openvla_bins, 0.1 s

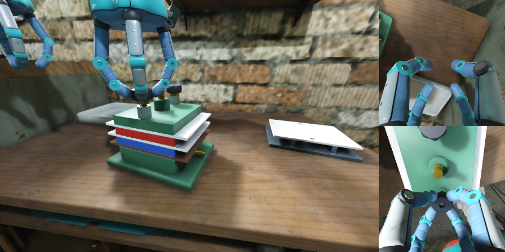R -68 -52 205, 0 93 37, 29 36 -89, 23, tips 0 -18 122, 19 0 122, 0 18 122, -18 0 122. L -300 -114 253, 0 93 37, -58 30 -76, 41, tips 0 27 123, 27 0 123, 0 -27 123, -27 0 123. Base. Head 10 22. Camera 171, 0 -93 -38

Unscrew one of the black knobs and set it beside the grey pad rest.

128 127 128 127 92 113 20 128 120 132 139 128 135 128 139 134 117 128 135 128 128 128 128 128 128 84 128 128 128 128 128 128 128 128 128 128 128 128 128 128 128 128 128
